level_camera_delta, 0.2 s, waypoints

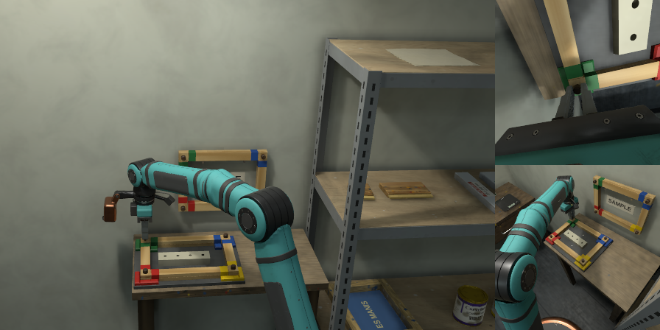R -287 1023 1707, 0 100 0, 16 0 -99, 14. Base. Camera 1882, 2 40 91, 100 -5 0

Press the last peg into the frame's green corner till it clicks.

R500515499500500500486 B500500500
